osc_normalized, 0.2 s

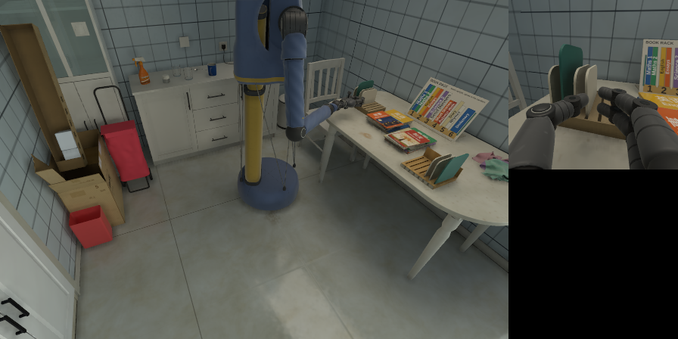R 661 141 853, 80 60 -7, 60 -80 0, 14, tips 0 -19 176, 15 17 178, -15 18 178. Base. Camera -89 -1807 1754, -2 77 -64, 100 3 1

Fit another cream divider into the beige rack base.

[-0.003, 0.055, -0.015, 0.000, 0.000, 0.000, 0.81, 0.000, 0.000, 0.000, 0.000, 0.000, 0.000, 0.000, 0.000, 0.000, 0.000, 0.000, 0.000]
